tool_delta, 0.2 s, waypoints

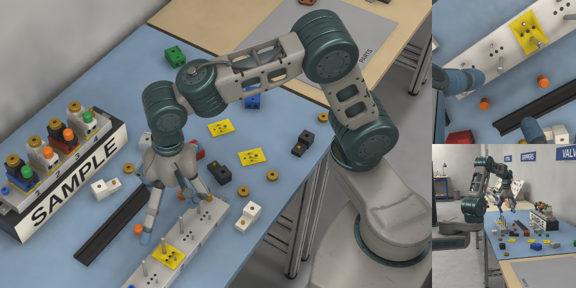R -92 1010 704, 0 100 0, -92 0 39, 63, tips 0 -41 158, 124 0 138, 0 41 157, -124 0 138. Base. Camera 1149, 0 77 64, 100 0 0

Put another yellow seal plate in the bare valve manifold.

R446516513500500481501t500501500i500500500m500500500r500500500
